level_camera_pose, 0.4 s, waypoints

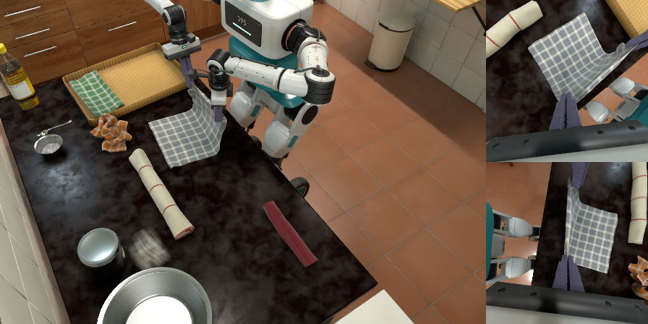R -197 987 1214, 15 96 -23, -85 1 -52, 2. L -86 988 1034, -7 99 13, -3 -13 99, 2. Base. Camera 1897, 0 77 64, 100 0 0
R451747553515596477415501448002 L479747508493599513497487599002 B500500500

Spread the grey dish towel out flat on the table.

R459756559521597484416510447000 L487757513503599517498483599000
